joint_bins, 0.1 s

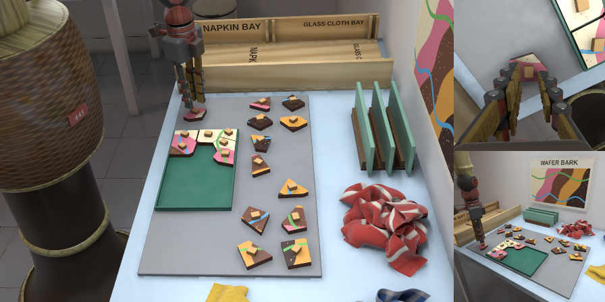R joints -35 22 47 105 -2 5 41, 358 226 67, 1 0 -100, -9 -100 0, 22. Torso joints 372. Camera 970 -655 768, -40 66 -64, 89 45 -9

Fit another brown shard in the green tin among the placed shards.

128 128 128 128 128 128 128 42 128
